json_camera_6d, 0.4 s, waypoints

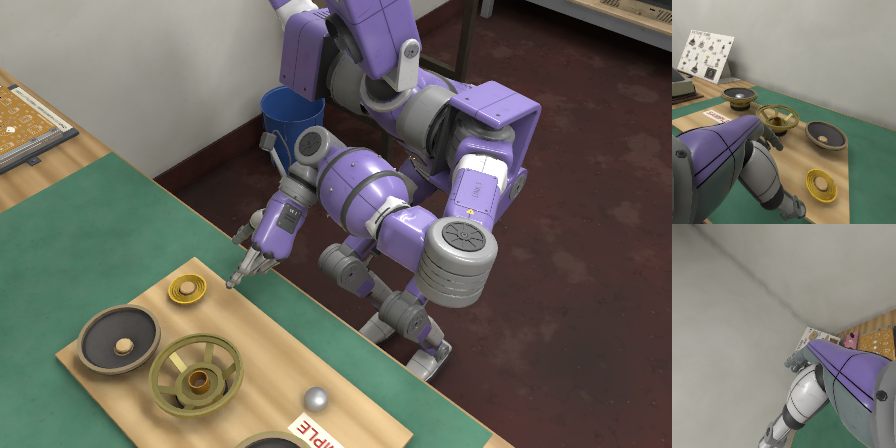R -302 -377 911, -34 73 -59, -94 -22 26, 96, tips 15 -12 123, 21 106 124, 4 106 125, -13 107 122. L -162 58 1014, -67 52 53, -1 -72 70, 53, tips 15 0 124, 15 -93 126, 6 -43 74, -10 -40 66. Base. Camera 863, 0 -70 -72
{"right": {"position": [-0.302, -0.377, 0.911], "rotation": [-0.064, -0.646, -0.761, -0.940, -0.217, 0.263], "gripper": 0.096, "thumb": [0.015, -0.012, 0.123], "index": [0.021, 0.106, 0.124], "middle": [0.004, 0.106, 0.125], "ring": [-0.013, 0.107, 0.122]}, "left": {"position": [-0.162, 0.058, 1.014], "rotation": [-0.743, -0.462, -0.485, -0.010, -0.717, 0.697], "gripper": 0.053, "thumb": [0.015, 0.000, 0.124], "index": [0.015, -0.093, 0.126], "middle": [0.006, -0.043, 0.074], "ring": [-0.010, -0.040, 0.066]}, "base": [0.000, 0.000, 0.000]}

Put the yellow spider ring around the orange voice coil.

{"right": {"position": [-0.303, -0.377, 0.911], "rotation": [-0.064, -0.646, -0.761, -0.940, -0.216, 0.263], "gripper": 0.096, "thumb": [0.015, -0.012, 0.123], "index": [0.021, 0.106, 0.124], "middle": [0.004, 0.106, 0.125], "ring": [-0.013, 0.107, 0.122]}, "left": {"position": [-0.239, 0.090, 1.043], "rotation": [-0.932, -0.244, -0.268, -0.012, -0.719, 0.695], "gripper": 0.053, "thumb": [0.015, -0.001, 0.124], "index": [0.015, -0.093, 0.126], "middle": [0.006, -0.043, 0.074], "ring": [-0.010, -0.040, 0.065]}, "base": [0.000, 0.000, 0.000]}
